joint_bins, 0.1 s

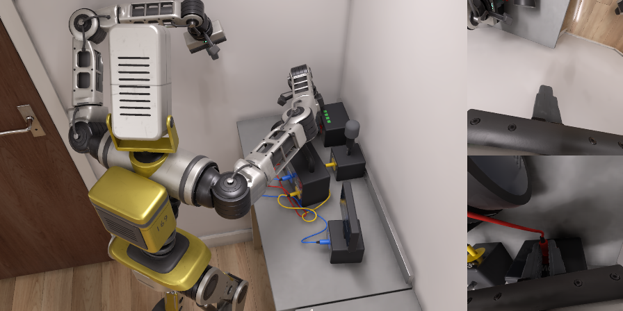R joints 88 12 -111 41 -90 86 -99, 590 -217 909, -5 -32 -95, 77 59 -24, 12. L joints 134 24 -109 92 -68 81 -76, 475 83 1204, 34 -1 -94, -63 75 -23, 0. Torso joints 440. Base. Camera -524 -637 2186, 53 37 -77, 49 -87 -8

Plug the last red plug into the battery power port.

128 127 128 127 128 129 128 0 128 128 128 128 128 128 128 0 128 128 128 128
